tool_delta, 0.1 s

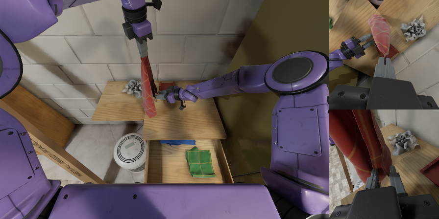R -32 491 460, -79 46 40, 45 1 89, 26. L -86 228 448, 0 98 21, -57 -17 80, 2. Base. Head 0 54. Camera 1530, 0 81 58, 100 0 0

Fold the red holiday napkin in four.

R500500500 L500500500500500500498 B500500500 E500499
